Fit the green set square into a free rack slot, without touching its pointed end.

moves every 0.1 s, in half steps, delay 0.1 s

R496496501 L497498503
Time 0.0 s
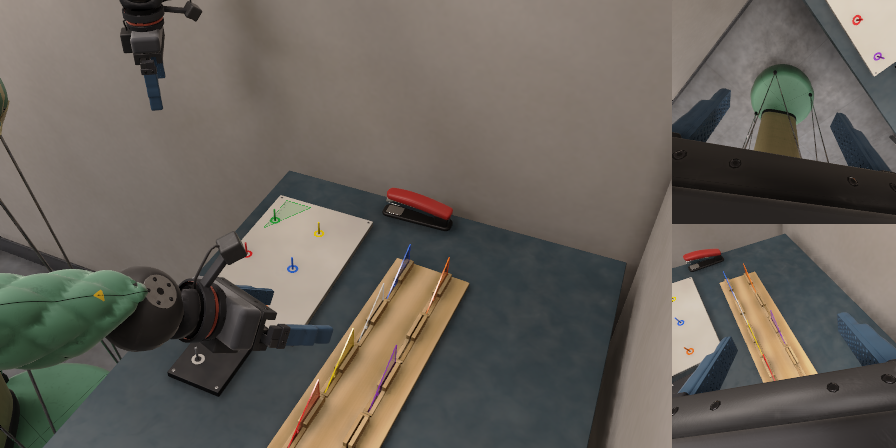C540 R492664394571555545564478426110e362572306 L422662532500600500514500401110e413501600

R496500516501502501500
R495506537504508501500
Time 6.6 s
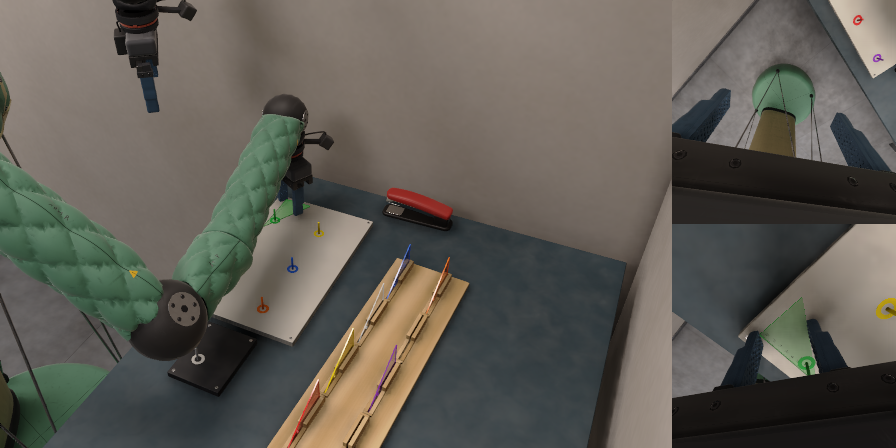C540 R480732535500600500556500417049e441690416 L421657523498600509523509403095e418504593

R497458497 L496450401514474503460e519490412
R497454497 L505450401513474501464e516494421
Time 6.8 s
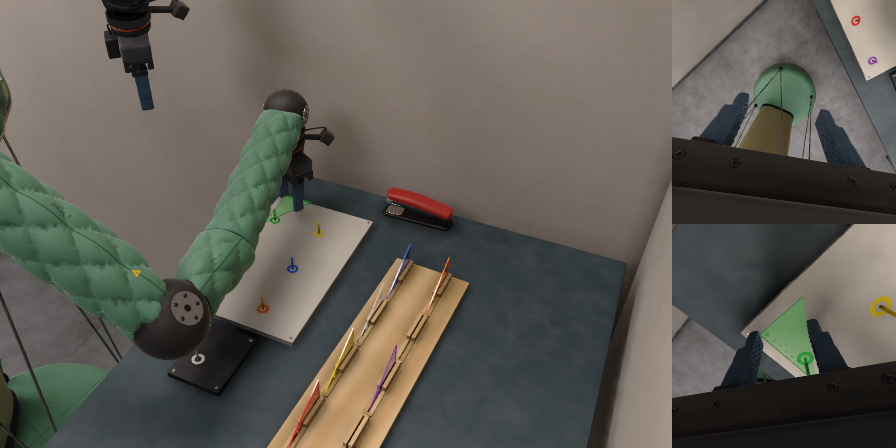C540 R480728535500600500556500417049e442688416 L420652512496599515533516407056e419501582

R503456491499496493500 L517452408510474501500e515502433
R507460482497492483500 L532454413510474501500e515508439
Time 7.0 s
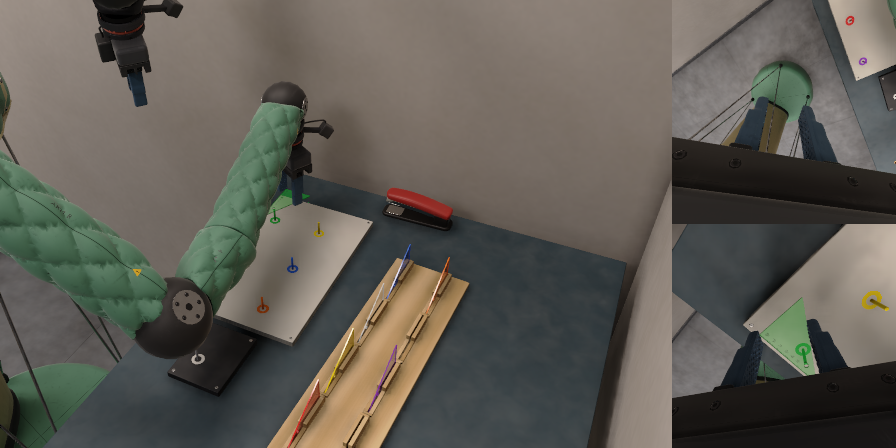C540 R480723534500600500557500418049e443687415 L422647501493598519542520411030e420500573

R511464466494490475500 L547456420509474503500e518512447
R515466450493488470500 L557458424507474501500
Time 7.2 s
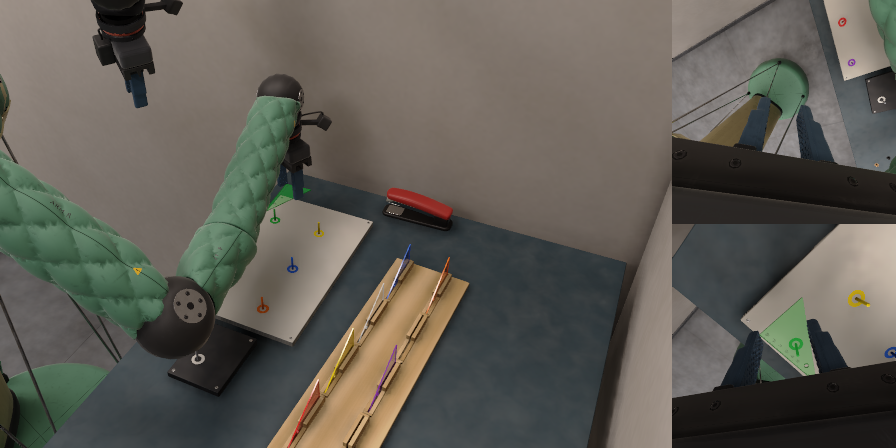C540 R482719531508600499559494420049e444684411 L426642492491597522550524417030e420500567

R516468440493488468500 L567462431508474500500
R515470436493488468500 L576468440508474500500
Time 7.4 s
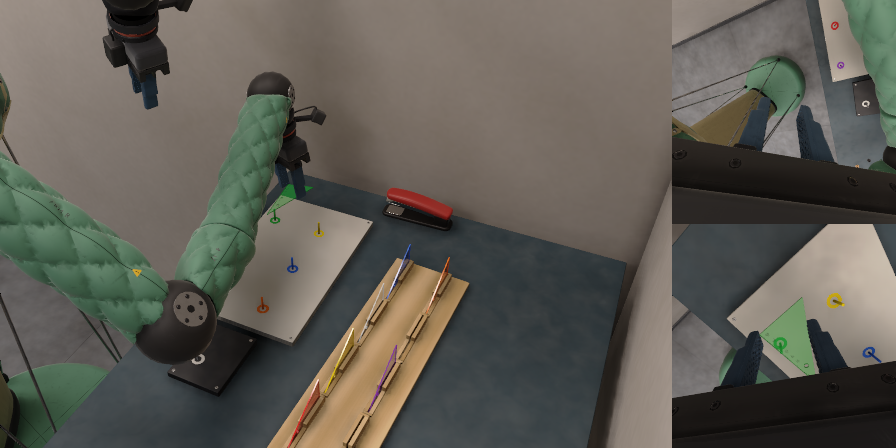C540 R484716525520598497562485423049e445680404 L433638484488596524558527423030e422501561

R515474436493488468500e495474434 L583476450506474500500
R518474436493486465500 L592482458506474500500e555560484
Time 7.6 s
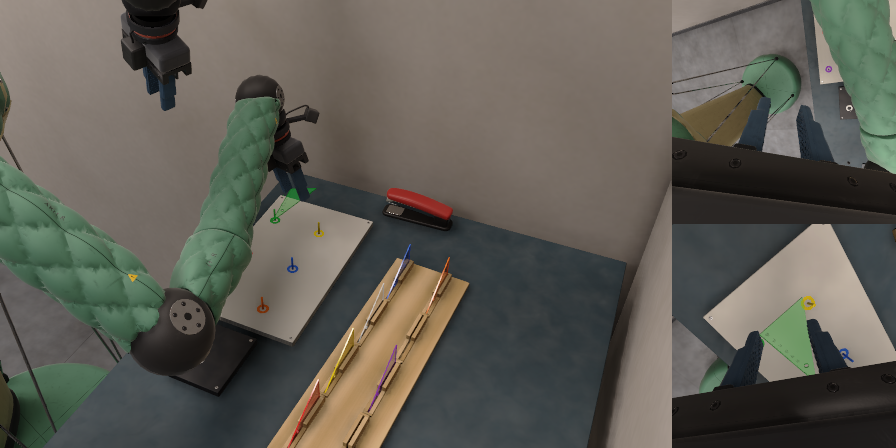C540 R486713518532595496563476426049e445677397 L442635477485595526565529430030e425503557

R516478438491486466500 L599490468506474500500e561570487
R516478438493488468500 L602500476506474500500e565580491
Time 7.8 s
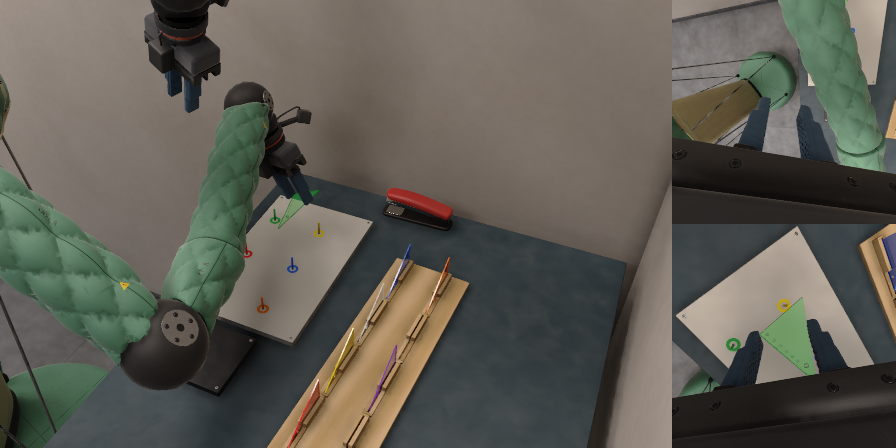C540 R488711511545589496563465430049e444674389 L453633473482595526571531437030e430510556

R515478436493488468500 L602508482507476499500e565586491
R515478436494486466500 L599516488507476499500e566596495
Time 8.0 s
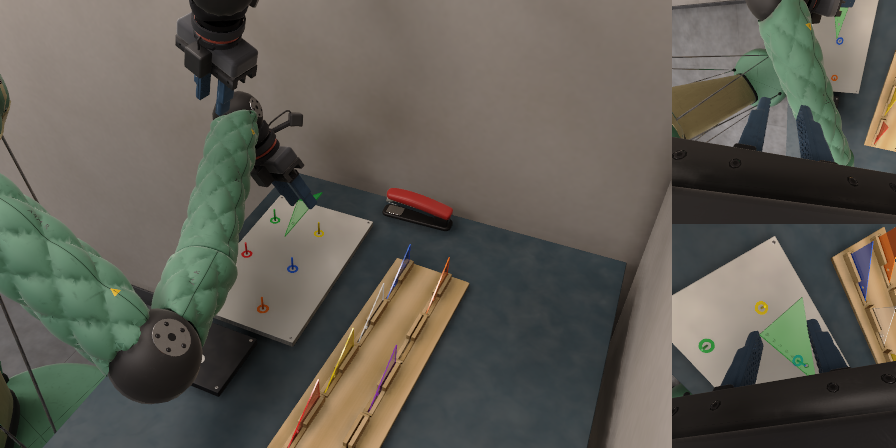C540 R490709504555583496561456434049e443670381 L464634470479594527577533446030e436518556

R515480436494486466500 L596526493506476500500e562598494
R515478436494488466500 L593536499506474500500e556596485
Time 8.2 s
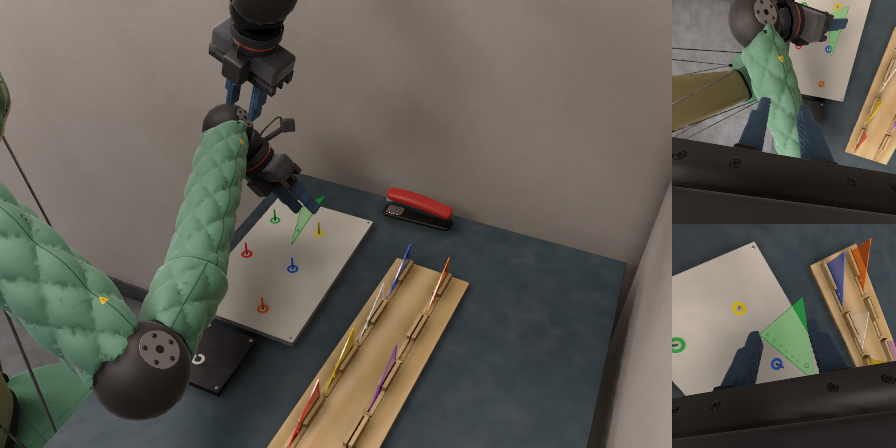C540 R492707497566575497558447438049e440667372 L476636469476593527582535454030e443527556

R514478438493488468500 L585548505506474500500e556606491
R514480438493488468500 L581558509506476500500e552608487
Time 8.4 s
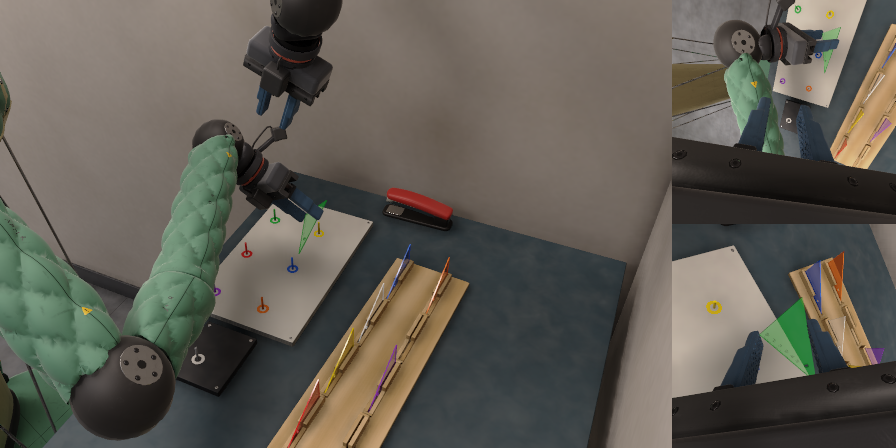C540 R494705490574567499554439442049e437663365 L486641469472592527586536463030e448536556

R514480438491486466500 L574574513506476500500e545606480
R512480439493488468500 L561582512506474500500e544618487
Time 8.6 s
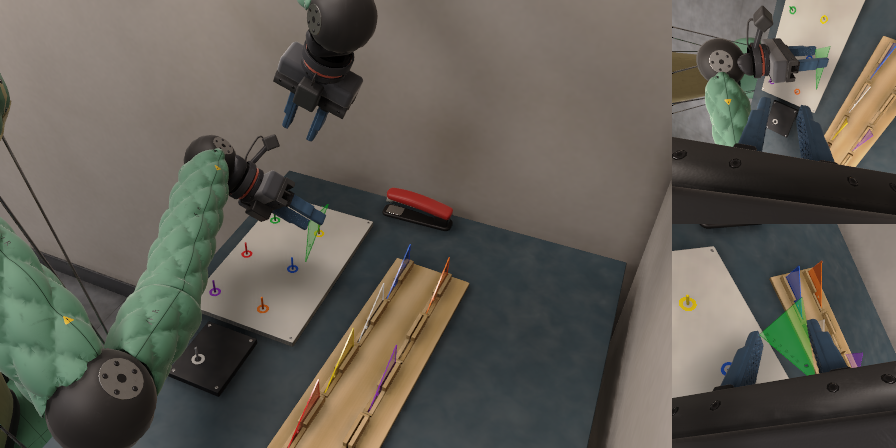C540 R496703483582557501549431446049e433660357 L495648470469591526588538472030e452546554

R509482448494490472500 L547592512506474500500e540620491
R505486463496492479500 L533598515504476501500e530604484
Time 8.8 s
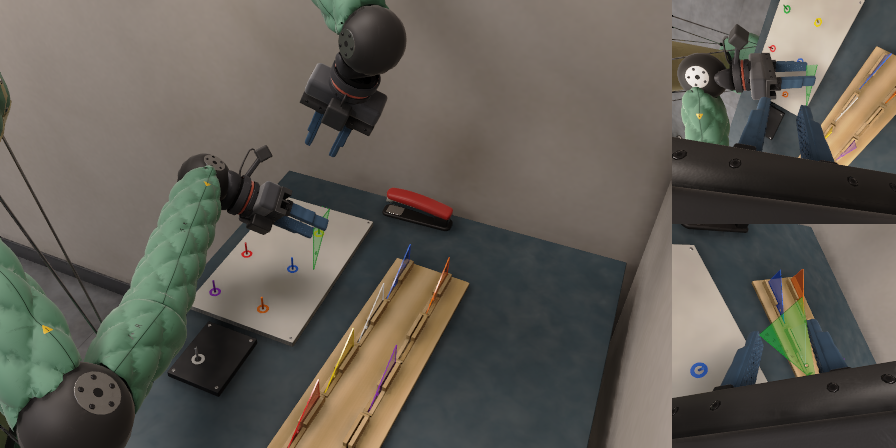C540 R498700475589545504541423451049e429657351 L502660471465590524591539485030e456557555

R501492482 L517602514504476501500e522596483
R499498496500498497500 L506600514504476499500e524610496
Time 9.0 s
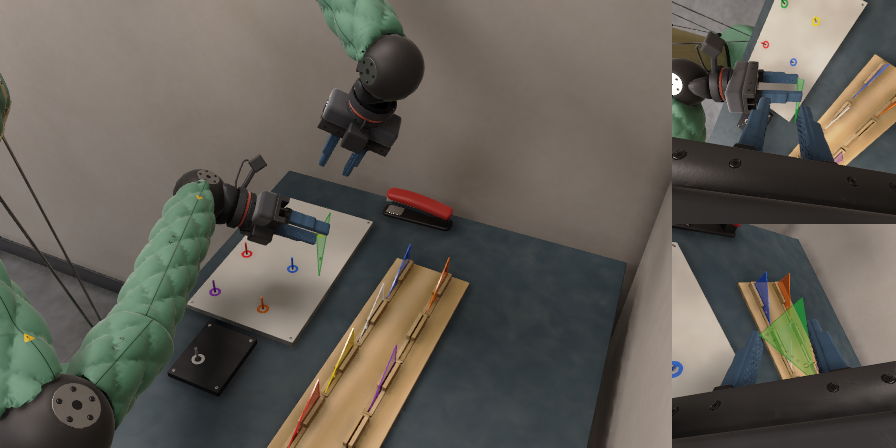C540 R498700472591541505539421452049e427656348 L505669472463590523591540491030e458566554

L497582511504480499500e518600501
L493560510503484500500e513574493
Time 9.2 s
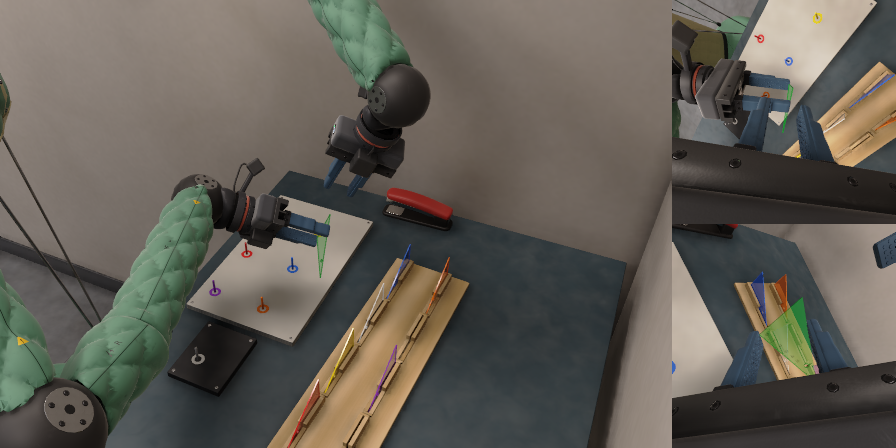C540 R498700472591541506538421452049e426656348 L505679474461589521592540500030e460575556

L492530503e506540486
R496496501 L494508500
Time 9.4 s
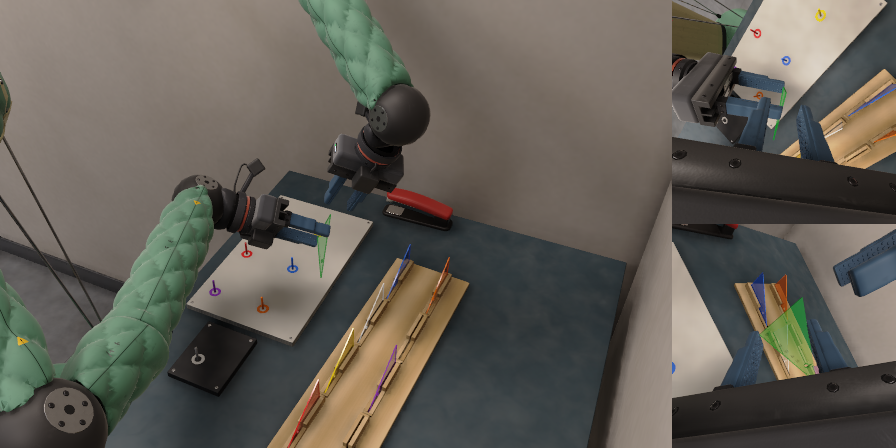C540 R498700472591541506539421452049e426656348 L505685474459589520591541506030e461578556

hold
L499496501500500500500
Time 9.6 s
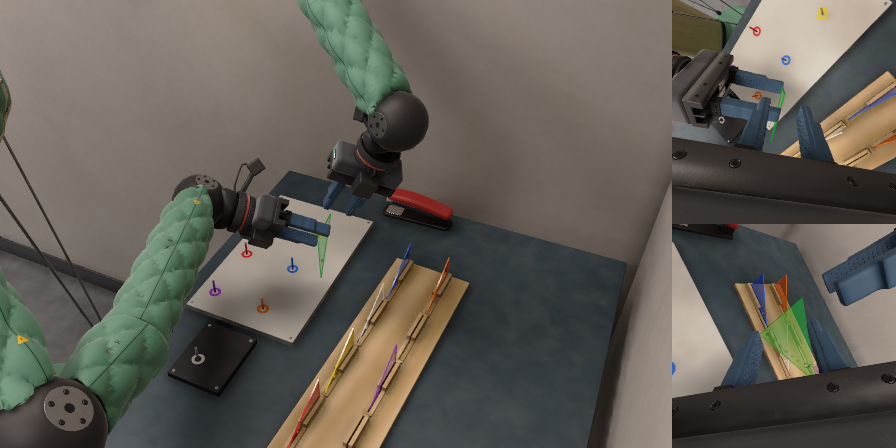C540 R498700472591541506539421452049e426656348 L504686474459589520591540506030e461578556

hold
hold
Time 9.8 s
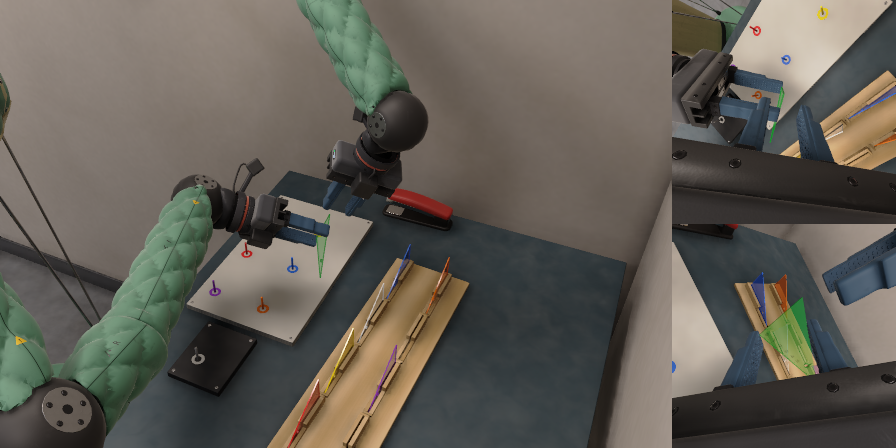C540 R498700472591541506539421452049e426656348 L504686474459589520591541506030e461578556

hold
R497496503 L496496504
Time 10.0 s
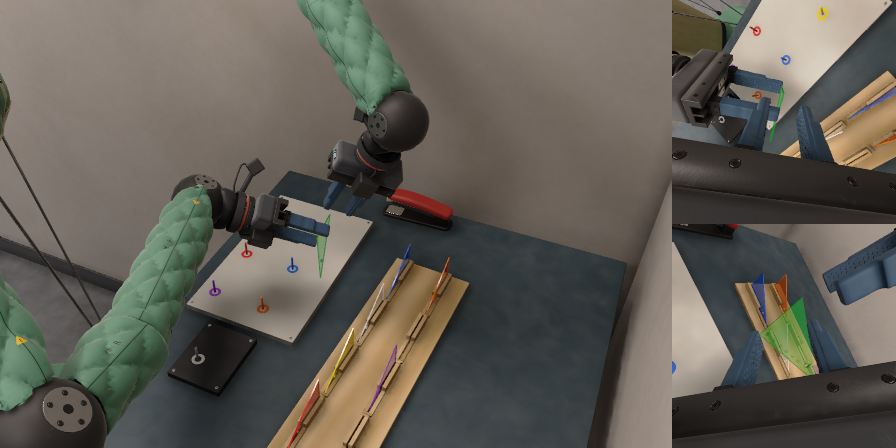C540 R498700472591541506539421452049e426656348 L505686474459589520591541506030e461578556

R496496504 L493494504
hold
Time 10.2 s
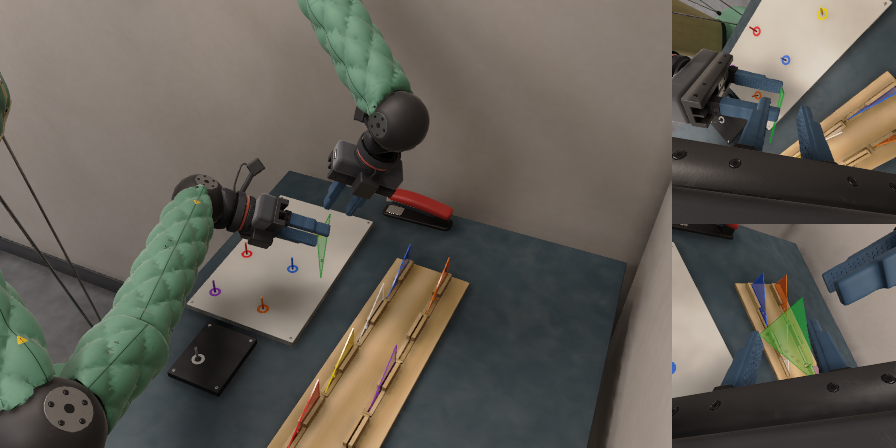C540 R498700473591541506539421452049e427656348 L504686474459589520591541506030e461578556

hold
R497498503 L499496501
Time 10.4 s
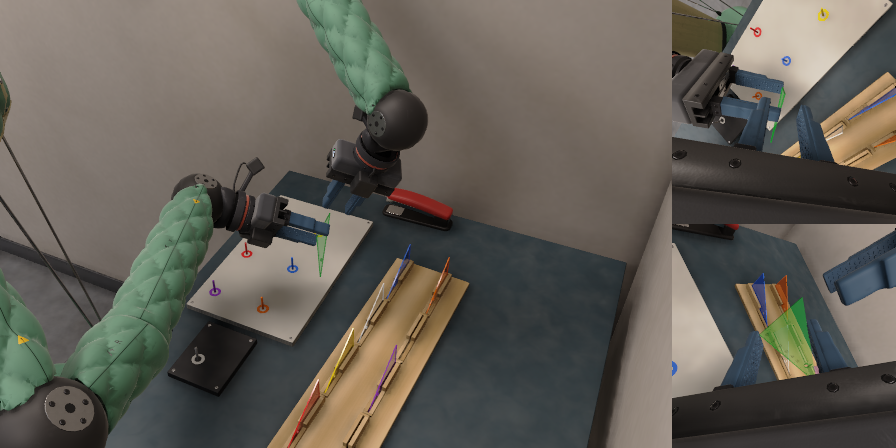C540 R498700473591541506539421452049e427656348 L504685474459589520591541506030e461578556

hold
L494504503
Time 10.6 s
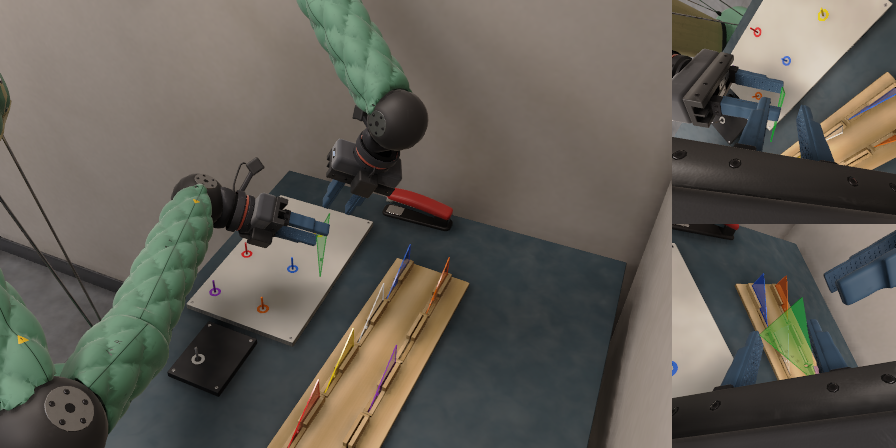C540 R498700473591541506539421452049e427656348 L504685474459589520591541506030e461578556

R499496501 L487520507
L477534512
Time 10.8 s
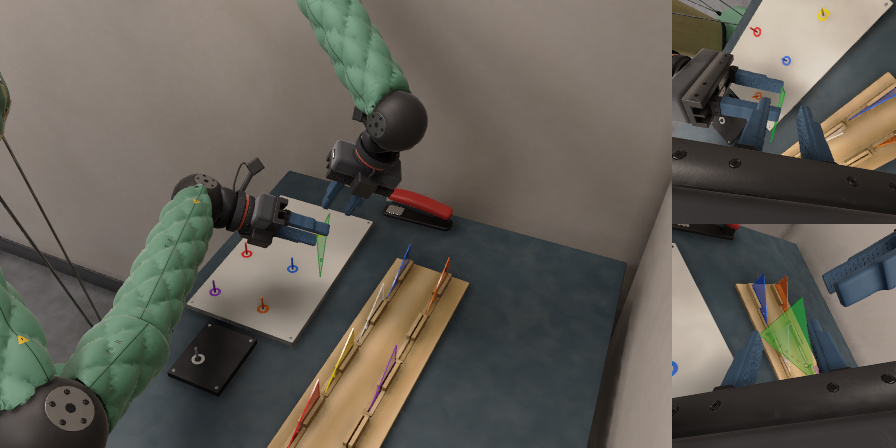C540 R498700473591541506539421452049e427656348 L503687475459589520591541506030e461579557

L473542513
L475542512e504538493
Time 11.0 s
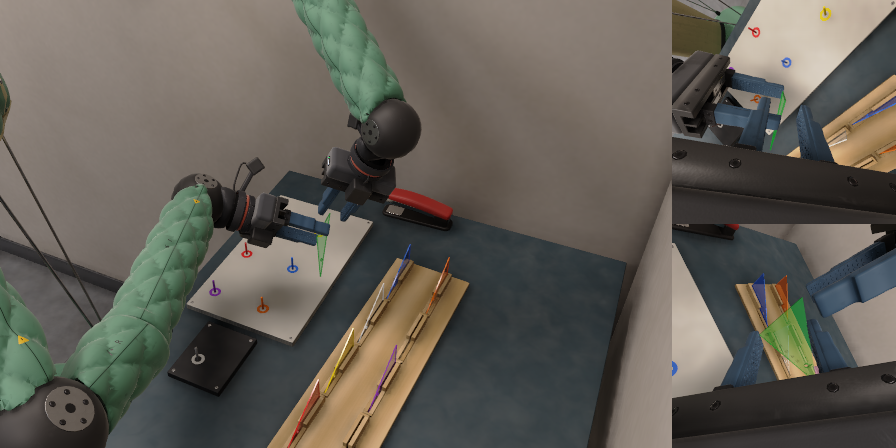C540 R498700473591541506539421452049e427656348 L501692476459589520591541506030e461581558

L482532510e504532487
L487518507e503526489
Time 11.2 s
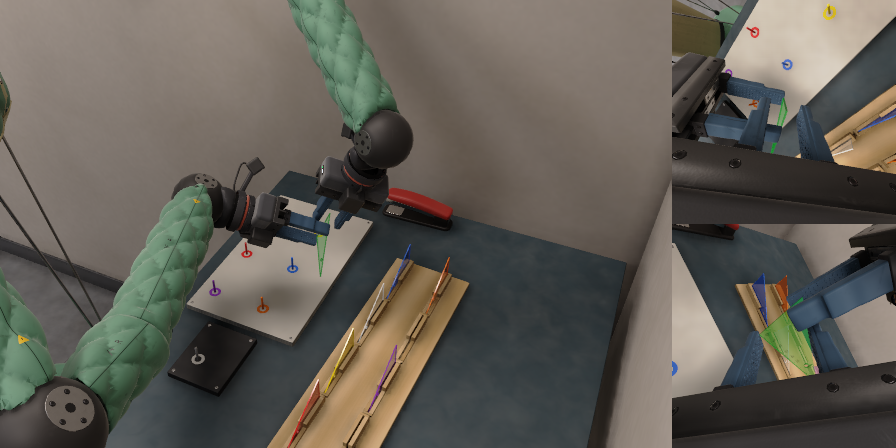C540 R498700473591541506539421452049e427656348 L499696477459589520591541506030e461583558

Le501520490
hold
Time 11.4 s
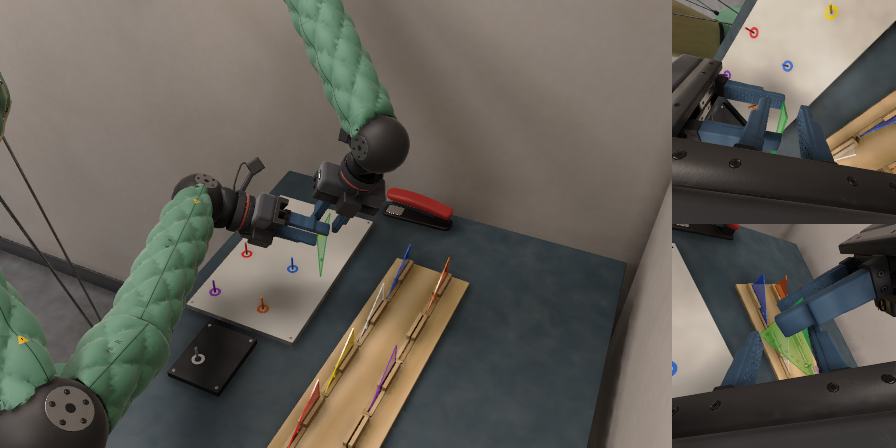C540 R498700473591541506539421452049e427656348 L498698477459589520591541506030e461583559

hold
L497496503500500500470
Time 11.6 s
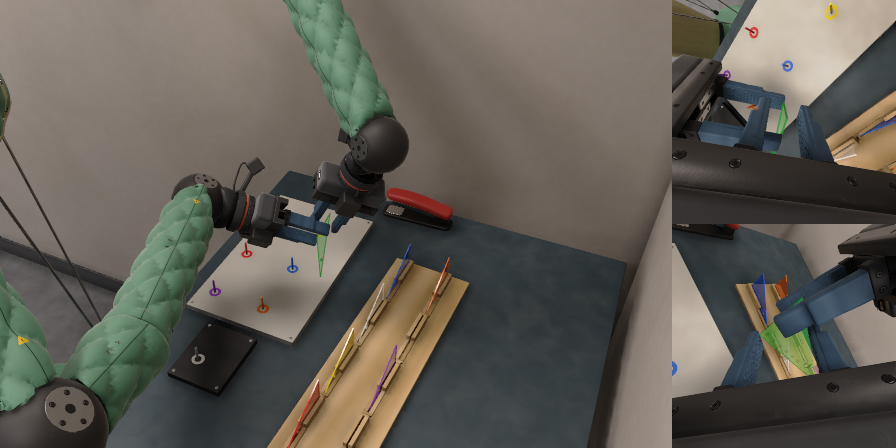C540 R498700473591541506539421452049e427656348 L498697477459589520591541506030e461583559

hold
hold
hold
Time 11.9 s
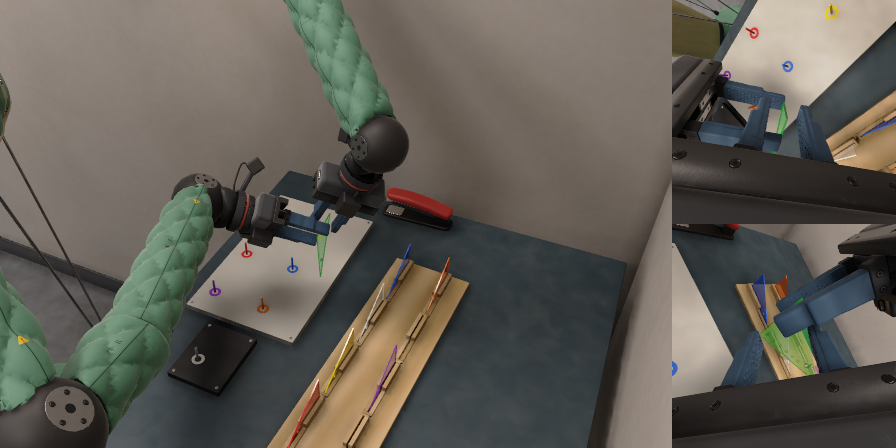C540 R498700473591541506539421452049e427656348 L498697477459589520591541506015e461583559

hold
hold
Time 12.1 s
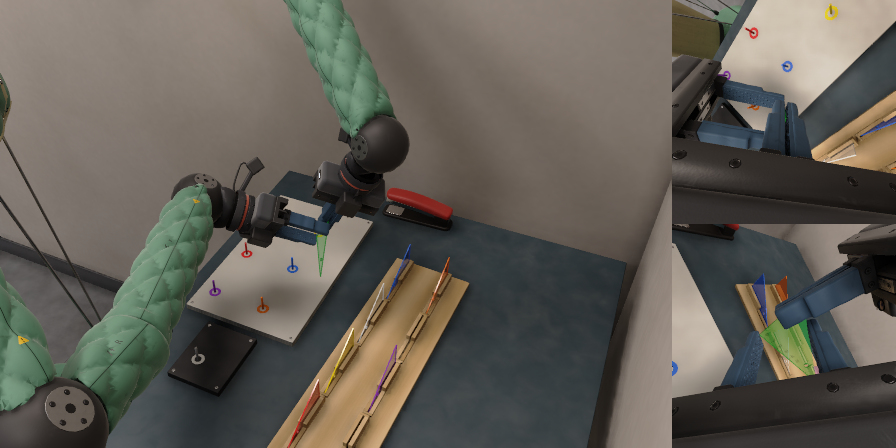C540 R498700473591541506538421452049e427656348 L498697477459589520591541506001e461583559

hold
hold
R499498501500500500521
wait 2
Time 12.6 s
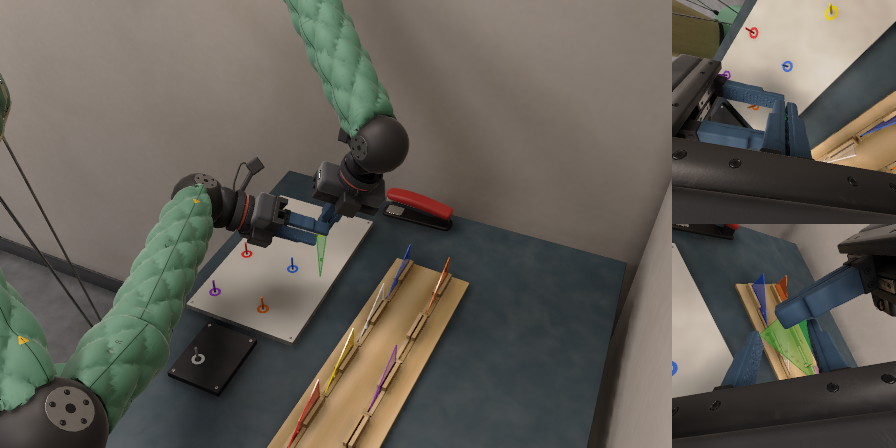C540 R498700473591541506538421452049e427656348 L498698477459589520591541506001e461583559

hold
hold
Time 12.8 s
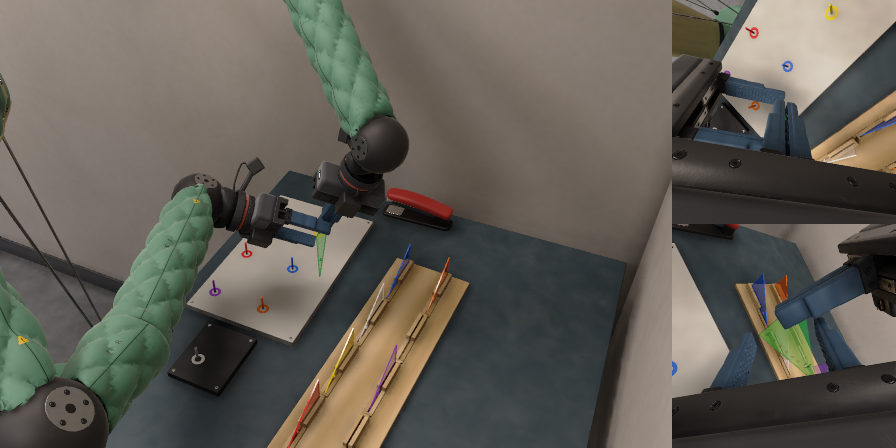C540 R498700473591541506539421452070e427656348 L498697477459589520591541506001e461583559

hold
R493496501
R484492502500500503500
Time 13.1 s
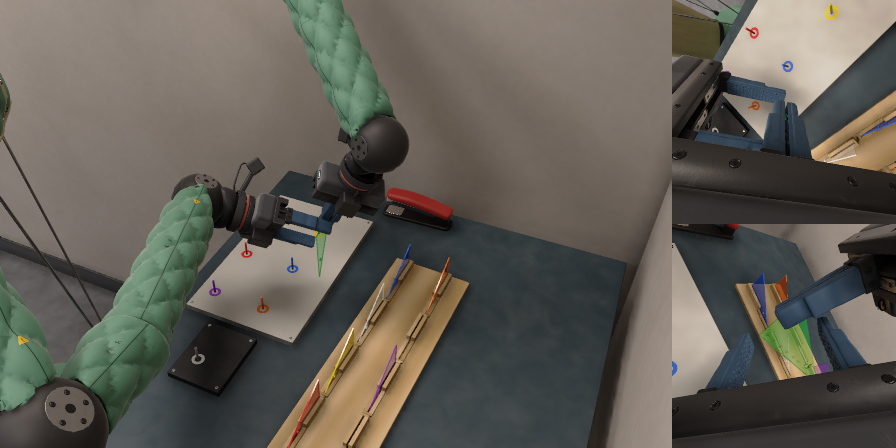C540 R498700473591541506539421452070e427656348 L498697477459589520591541506001e461583559

R472488500499500507500 L504496499499502499500
R460484498499500510500 L523490488499508493500
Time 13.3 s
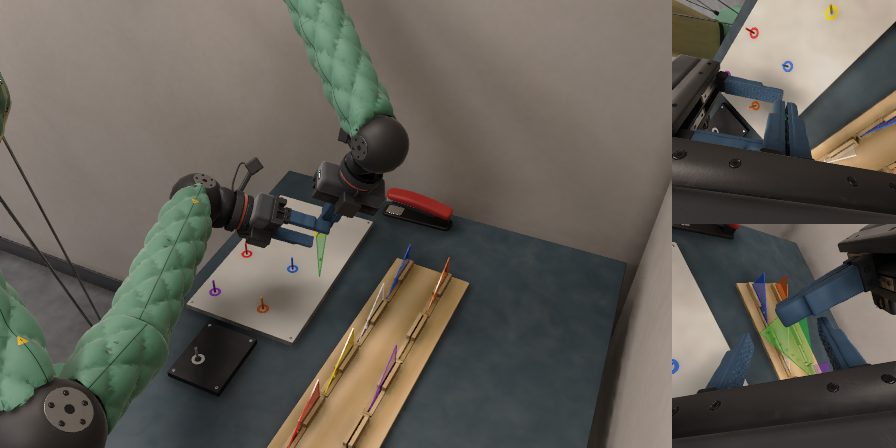C540 R496699473590543506540422452070e426656347 L498697477459589520591541505001e461583558

R453484493499500513500 L544486476497516489500
R453484488500498514500 L563486464497524483500
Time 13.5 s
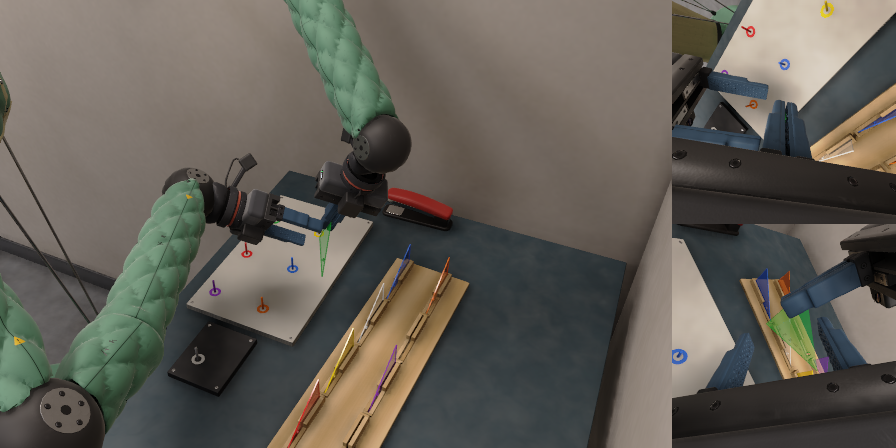C540 R490697472588548505544424453070e425654346 L504696474464591521593537499001e461583555

R455486483500500514500 L576490460496528479500e499544449
R456488479499500513500 L583496455494530477500e499560449
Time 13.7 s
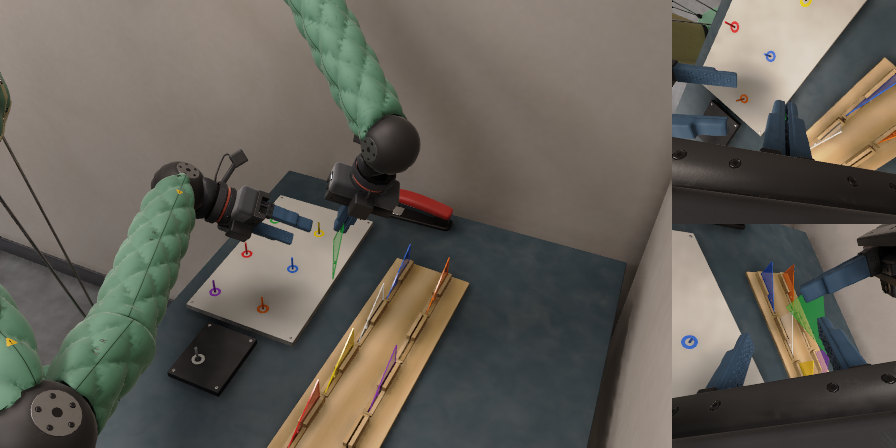C540 R487696470586551506548426453070e424652343 L510695471471593523595532492001e461585550

R460492478499500513500 L582508460494528477500e498568448
R464494471500500514500 L580518458494528477500e495568439
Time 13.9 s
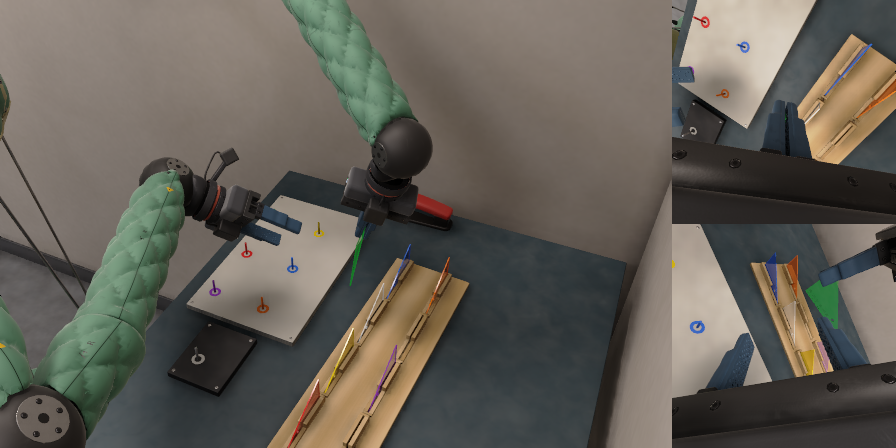C540 R482695467583555506551428453070e422650340 L520696466481595524595524481001e461591546

R470496468499500513500 L576532460494530475500e494580441
R477498472499500510500 L568546463494530475500e491582444
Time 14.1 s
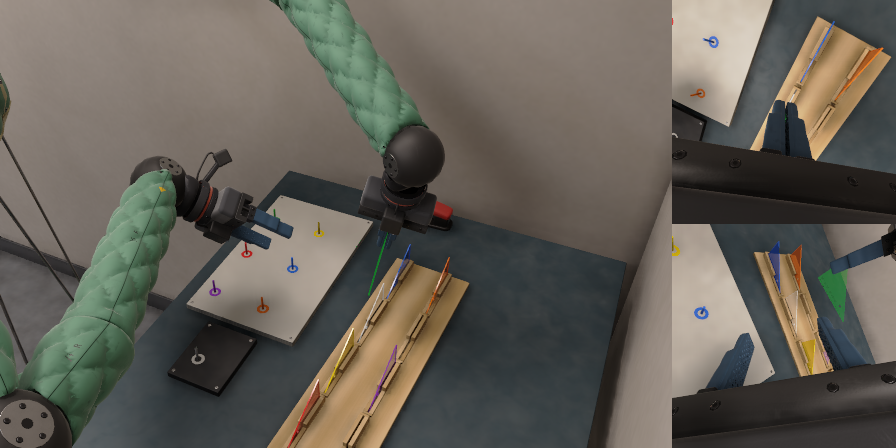C540 R479695464580560506555431453070e419647337 L529698461491597523594516470001e461597541

R486500480500500506500 L558562470494526477500
R491498492500500503500 L545572477496522482500e484594448
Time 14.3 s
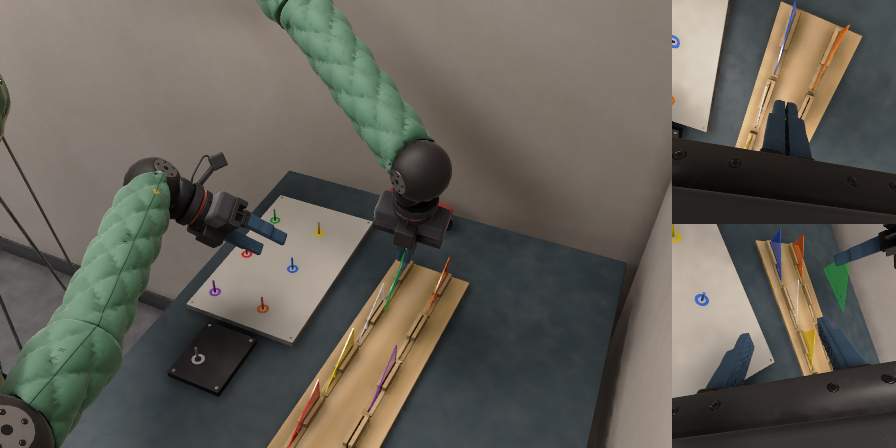C540 R477695461578562506557432453070e417645335 L536704458502598522591507460001e460604537

L528574486498516487500e480596455
L513564496499508493500
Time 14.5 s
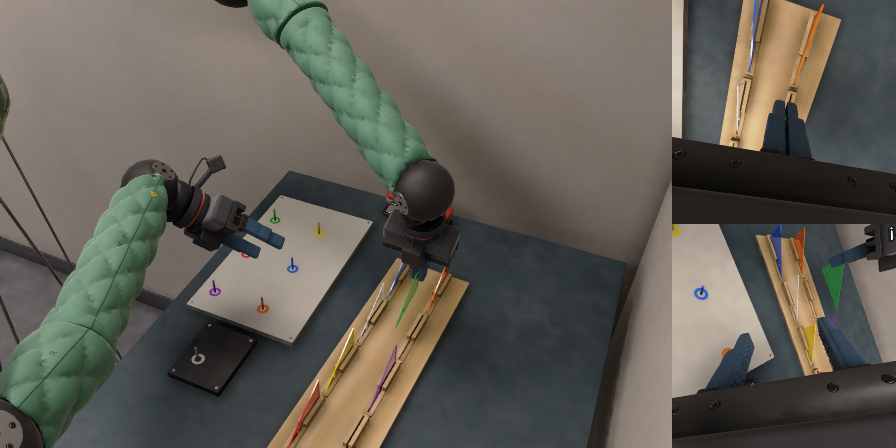C540 R476695460578563506558433453070e417645334 L541712455508598520589502454001e459612534

L503542500
L497518503
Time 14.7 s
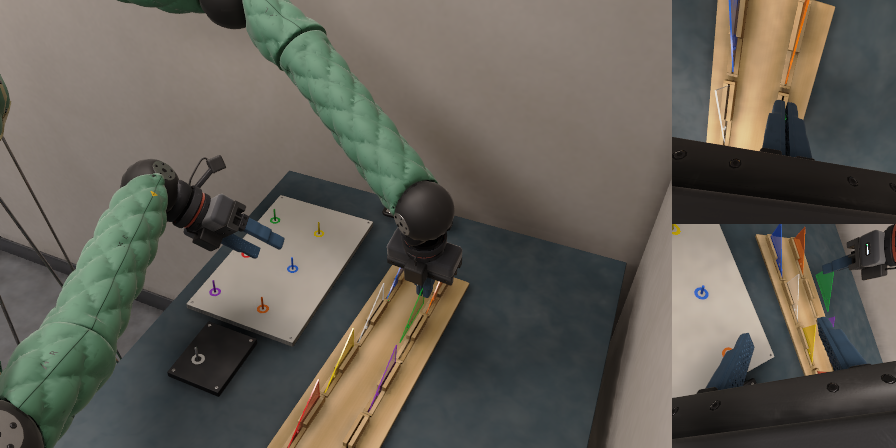C540 R477696460578563506558433453070e417645334 L542719454510597520588501452001e458616533

hold
hold
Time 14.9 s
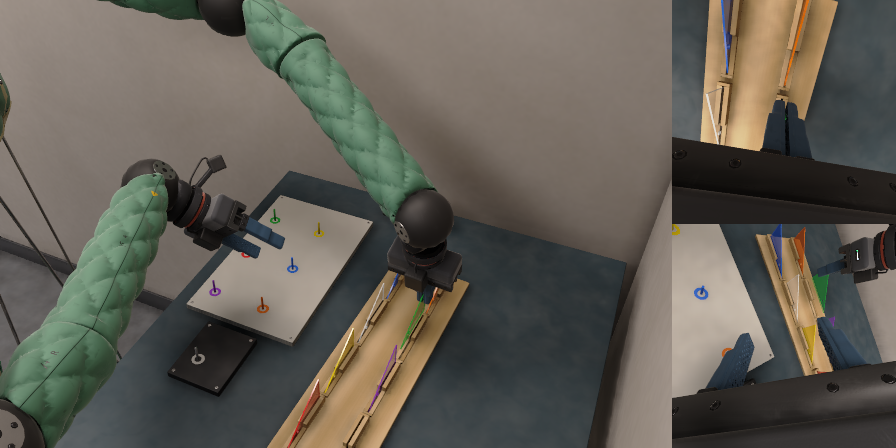C540 R477695460578563506558433453070e417645334 L542721454511597520588500452001e458617532

hold
R499498501 L497506503
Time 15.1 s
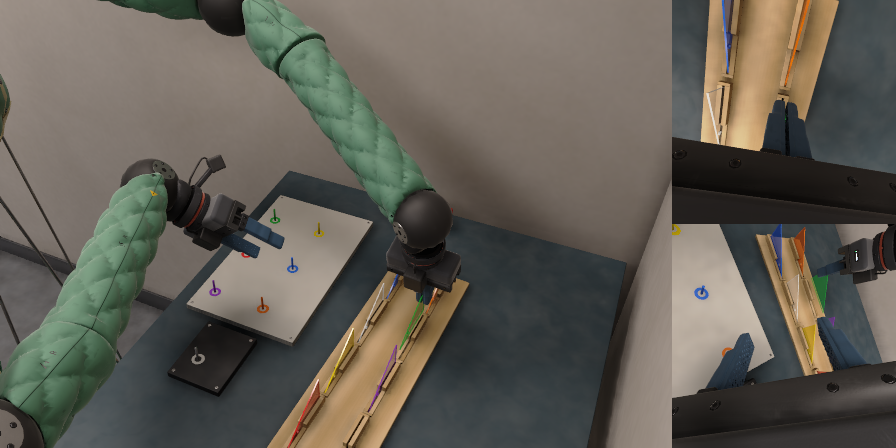C540 R476695460578563506557433453070e417645334 L542720454511597520588500452001e458617532

L499516501
L499516501
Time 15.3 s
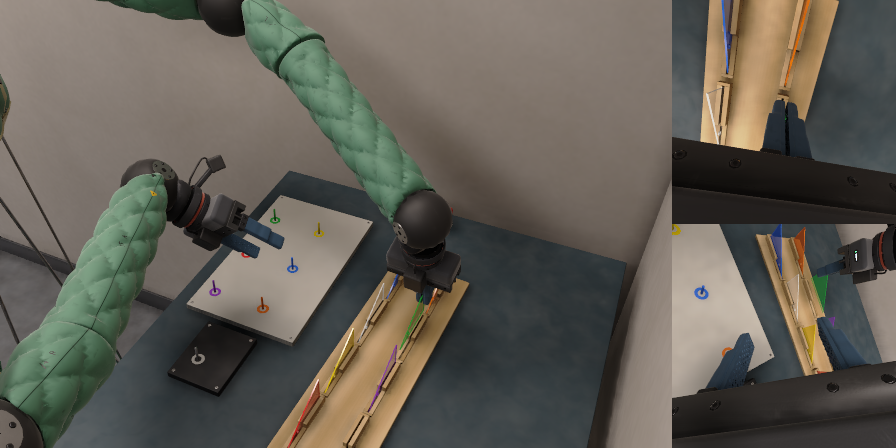C540 R476695460578563506558433453070e417645334 L542722454511597520588500452001e458619532

L497510503
L496508504
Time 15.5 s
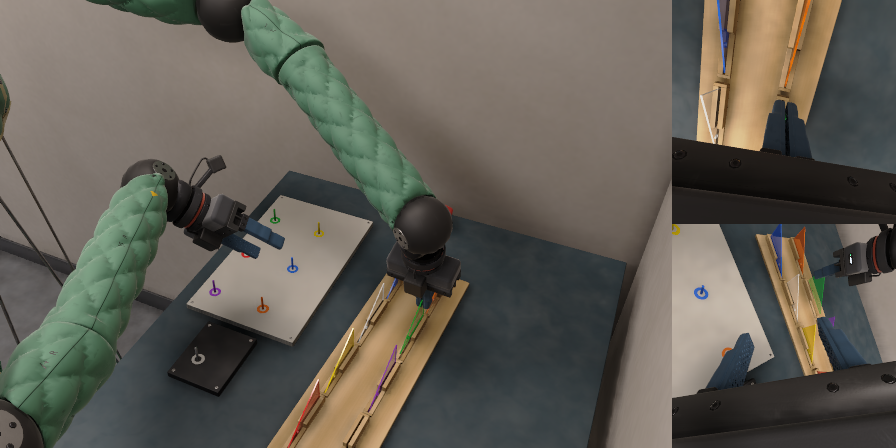C540 R477696460578563506558433453070e417645334 L542724454511597520588500452001e457620531

L496508504
L497508503
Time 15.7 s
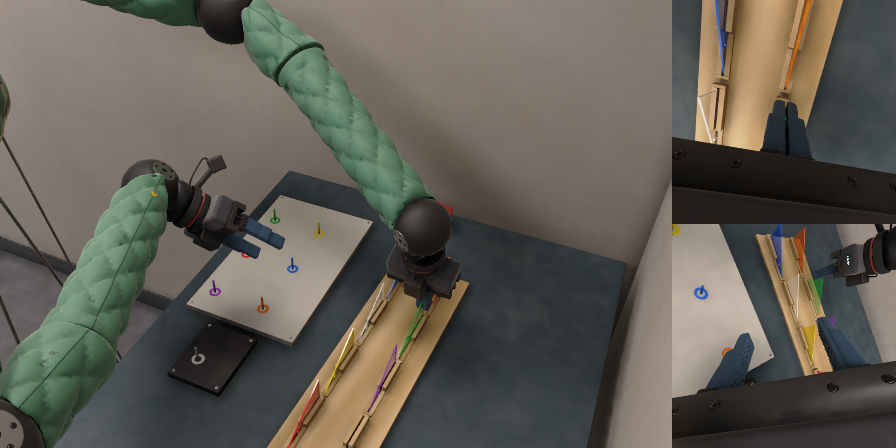C540 R477695460578563506558433453070e417645334 L542725455511597520588500452001e457621531

L497508503
L497508503
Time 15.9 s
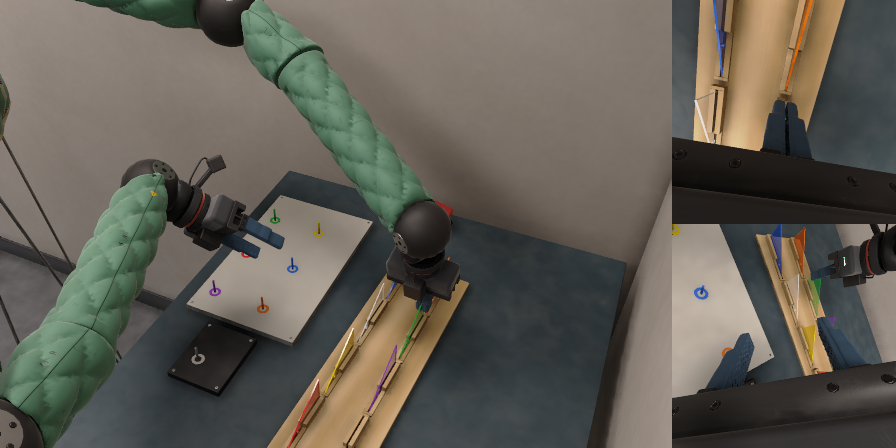C540 R476695460578563506558433453070e417645334 L542726455511597520588500452001e457622531

L497508503
hold
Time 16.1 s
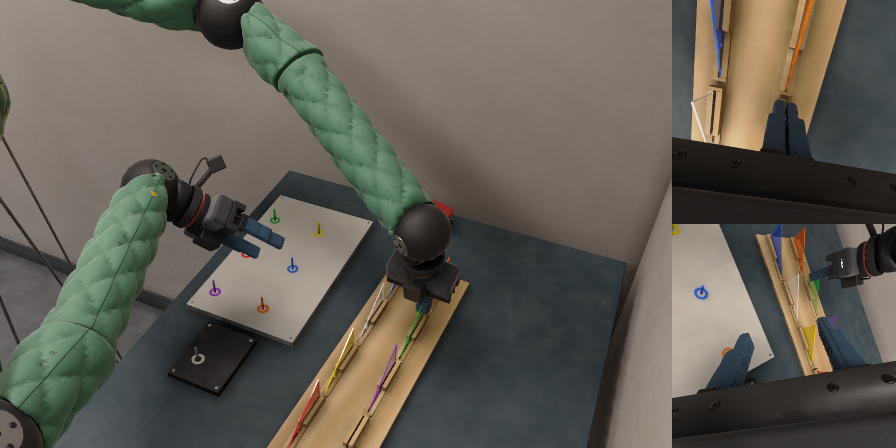C540 R476695460578563506558433453070e417645334 L542727455511597520588500452001e457622531

hold
hold
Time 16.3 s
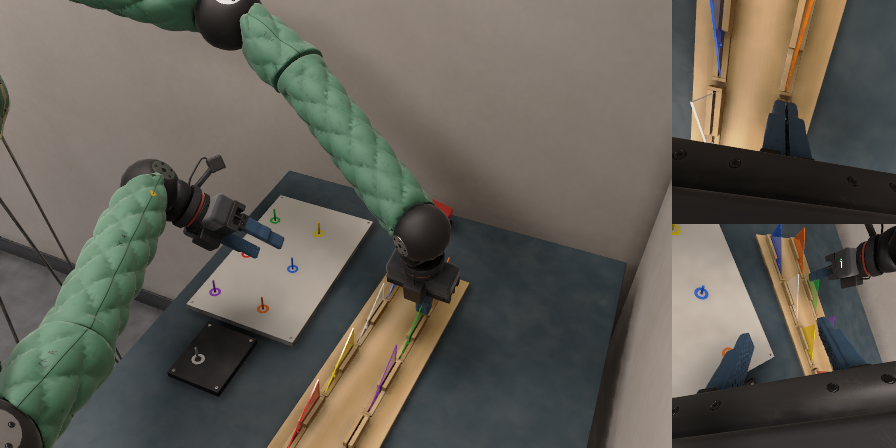C540 R476695460578563506557433453070e417645334 L542727455511597520588500452001e457623530

L497504503500498500529
hold
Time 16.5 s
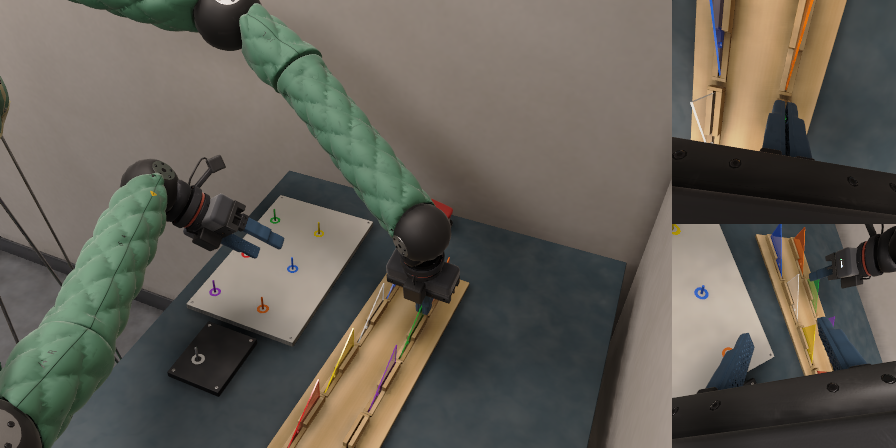C540 R476696460578563506558433453070e417645334 L542727455511597520588500452001e457623530

hold
hold
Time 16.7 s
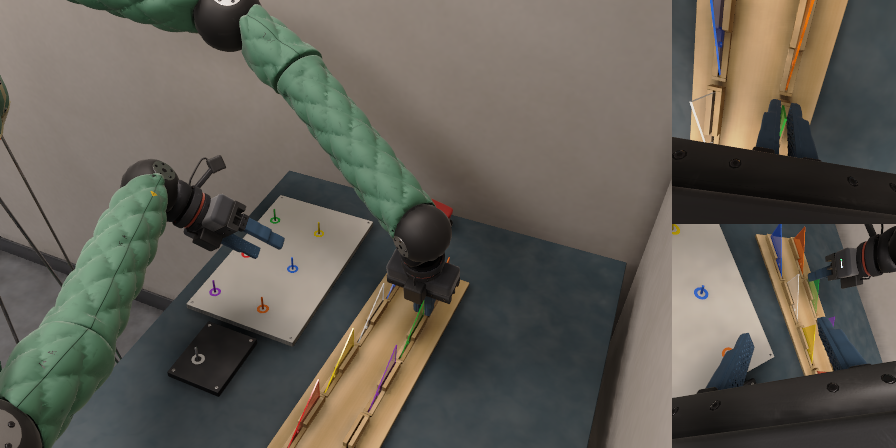C540 R477696460578563506558433453070e417645334 L542729455510597520588500453030e456624530

hold
hold
